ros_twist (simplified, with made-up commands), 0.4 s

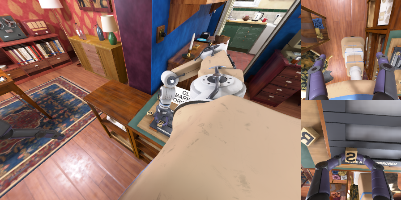R 189 -405 47, 0 14 -99, -100 -2 0, 23, tips 0 -20 145, 0 20 146. L 346 30 339, 0 0 -100, 0 -100 0, 126, tips 0 75 146, 0 -74 147. Base. Head -58 45. Camera 61 -72 611, 37 -60 -71, -85 -53 0

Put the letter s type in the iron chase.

right_twist: {linear: {x: 0.005, y: 0.002, z: -0.010}, angular: {x: 0.00, y: 0.00, z: 0.00}}
right_gripper: {position: 0.008}
right_thumb: {thumb_x: 0.000, thumb_y: 0.000, thumb_z: 0.000}
right_index: {index_x: 0.000, index_y: 0.000, index_z: 0.000}
left_twist: {linear: {x: 0.000, y: 0.000, z: 0.000}, angular: {x: 0.00, y: 0.00, z: 0.00}}
left_gripper: {position: 0.126}
left_thumb: {thumb_x: 0.000, thumb_y: 0.000, thumb_z: 0.000}
left_index: {index_x: 0.000, index_y: 0.000, index_z: 0.000}
cmd_vel: {linear: {x: 0.000, y: 0.000}, angular: {z: 0.000}}
head: {pan: 0.00, tilt: 0.00}
